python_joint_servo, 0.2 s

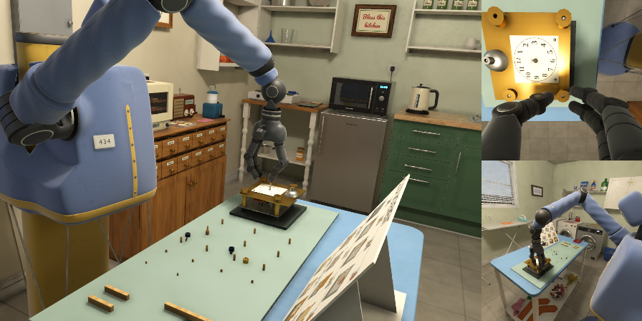R joints 129 -5 -106 104 -61 34 18, 552 261 108, -1 -1 -100, -100 -7 1, 27, tips 0 -26 176, 15 24 178, -15 24 178. Torso joints 454. Base. Camera 1141 -782 472, -53 81 -26, 82 57 8
arm.servo_j([2.259, -0.080, -1.846, 1.822, -1.071, 0.587, 0.308])
arm.gripper.move(0.027)
arm.move_thumb(0.000, -0.026, 0.176)
arm.move_index(0.015, 0.024, 0.178)
arm.move_middle(-0.015, 0.024, 0.178)
torso.move(0.454)
base.move(0.000, 0.000, 0.000)

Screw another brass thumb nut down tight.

arm.servo_j([2.302, -0.090, -1.891, 1.829, -0.997, 0.612, -0.100])
arm.gripper.move(0.028)
arm.move_index(0.015, 0.025, 0.178)
arm.move_middle(-0.015, 0.023, 0.178)
